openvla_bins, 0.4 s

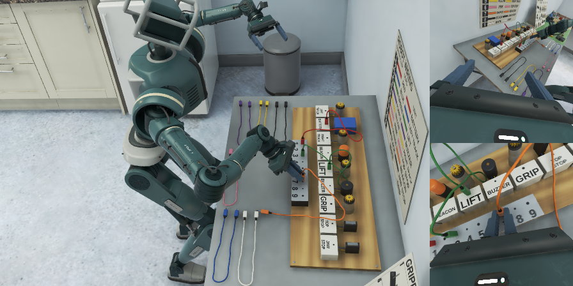R 291 111 1647, 71 64 29, -33 66 -67, 12. L 240 -416 1999, 47 80 -37, -88 39 -29, 110. Base. Camera 1293, -11 -73 -67

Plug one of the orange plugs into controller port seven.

128 131 131 128 128 128 0 128 128 128 128 128 128 255 128 128 128
